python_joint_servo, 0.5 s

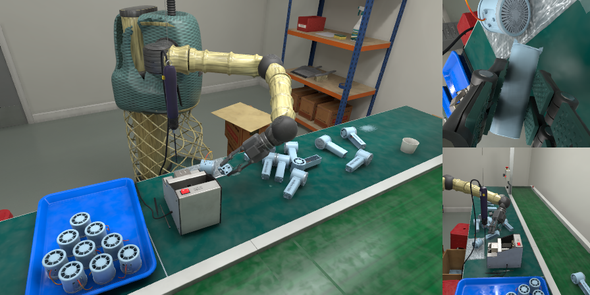R joints 89 -14 -82 94 -138 80 26, 532 -638 91, -72 -20 -66, 69 -22 -69, 28. Torso joints 528. Camera 721 -1447 672, -22 82 -52, 96 28 2
arm.servo_j([1.553, -0.248, -1.435, 1.646, -2.403, 1.404, 0.447])
arm.gripper.move(0.028)
torso.move(0.528)

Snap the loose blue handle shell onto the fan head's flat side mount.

arm.servo_j([1.467, -0.240, -1.526, 1.612, -2.413, 1.520, 0.787])
arm.gripper.move(0.015)
